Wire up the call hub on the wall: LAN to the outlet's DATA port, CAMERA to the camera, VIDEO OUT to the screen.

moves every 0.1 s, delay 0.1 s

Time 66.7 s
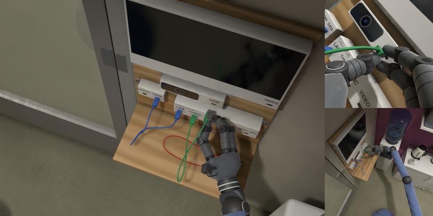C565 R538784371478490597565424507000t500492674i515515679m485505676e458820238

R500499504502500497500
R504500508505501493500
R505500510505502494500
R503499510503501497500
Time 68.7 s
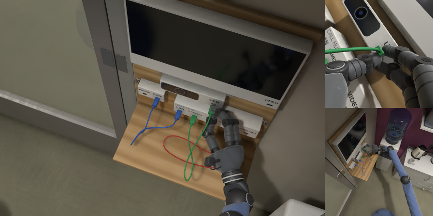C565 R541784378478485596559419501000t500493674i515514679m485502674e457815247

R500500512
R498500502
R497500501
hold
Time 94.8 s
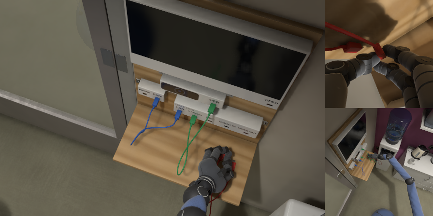C565 R554840366537558572440456566000t500491675i515515679m485501674e458829228

R494510518500485499500m500492496
R497509510
R498505504t500517492i500477490m500493497
Rt500512495i500482492m500498499
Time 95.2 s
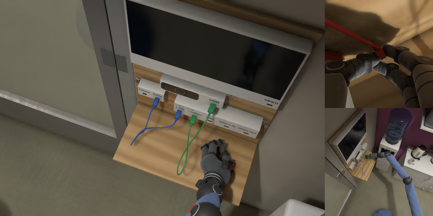C565 R553845373524558578429456555000t500491675i515515679m485501674e458827233

Rt500507497i500486494m500501501
R499499501
hold
Rt500505498i500490497
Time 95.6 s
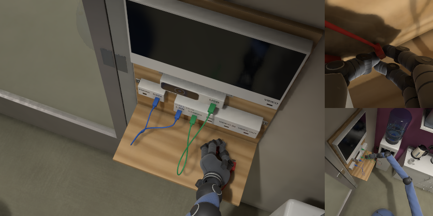C565 R553845373524558578429456555000t500490676i515515679m485502675e458828233

R499500501t500501500i500498500
Rt500499500i500501500m500501500
Rt500498500i500502500m500503500
R498498500t500497499i500503499m500504500
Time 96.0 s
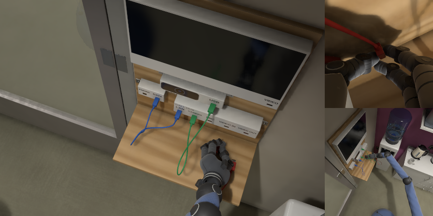C565 R553845373524558578429456555000t500489676i515516680m485502675e458828234

R495498497500502498500t500494500i500505499m500508501
R493498494500503496500t500490500i500507499m500513502
R492498493499504496500t500492500i500503499m500512502
R493497494499504496500t500495500i500500499m500510502
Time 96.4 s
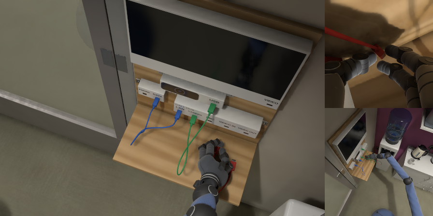C565 R551845371528557577429458557009t500483676i515521679m485510676e458830230

R493498496500503497500t500498501i500498500
R494499497500502498500i500498500
hold
R499499500500500499500
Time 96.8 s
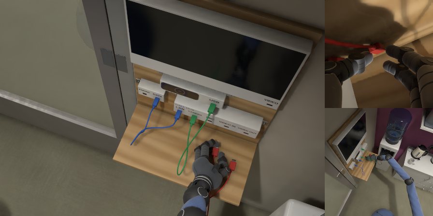C565 R549845369535556575430462561019t500478677i515521678m485519678e458834224

R499499501
hold
hold
R498499497503494497500t500498500i500502500m500503501
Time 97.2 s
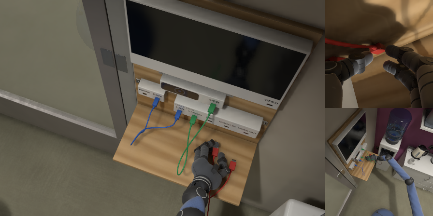C565 R549845369535556575430463561019t500478677i515520678m485519678e458834224

R496500493506489494500
R496502491506490494500
R497503494504492495500m500501500
R498502499502495497500
